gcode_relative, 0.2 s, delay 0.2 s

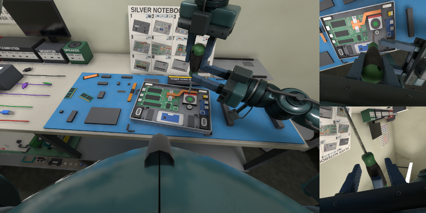R 410 -117 211, 57 82 0, -82 57 0, 50. L 420 -99 246, -1 1 -100, -57 -82 0, 33. Base. Head 0 52. Camera 105 0 440, 62 0 -78, 0 -100 0

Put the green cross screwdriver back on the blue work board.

T1 G91 G1 X1.9 Y2.5 Z-0.1 A-0.2 B0.0 C0.0 S50.4
T2 G91 G1 X0.0 Y0.0 Z0.0 A0.0 B0.0 C0.0 S11.9
